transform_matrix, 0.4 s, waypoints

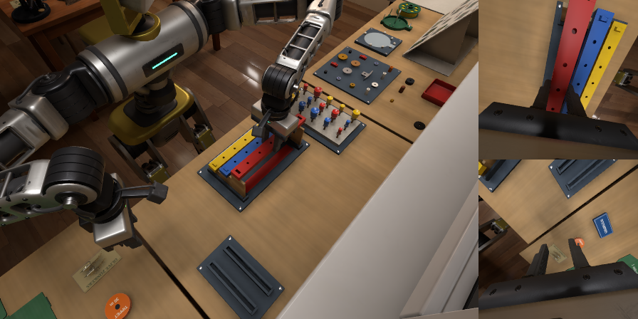R 339 -300 1022, 0 0 -100, 90 -44 0, 40. L 372 96 934, 0 -1 -100, -100 4 0, 30. Base. Camera 618 -288 1527, -38 40 -83, 74 67 -2
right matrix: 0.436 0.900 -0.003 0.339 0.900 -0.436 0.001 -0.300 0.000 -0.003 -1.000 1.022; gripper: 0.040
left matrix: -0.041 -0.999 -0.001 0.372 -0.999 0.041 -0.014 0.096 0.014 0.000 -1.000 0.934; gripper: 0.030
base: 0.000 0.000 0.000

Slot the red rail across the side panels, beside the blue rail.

right matrix: 0.436 0.900 -0.003 0.340 0.900 -0.436 0.001 -0.300 0.000 -0.003 -1.000 1.023
left matrix: -0.042 -0.999 0.003 0.372 -0.999 0.042 -0.002 0.097 0.002 -0.003 -1.000 0.931; gripper: 0.017
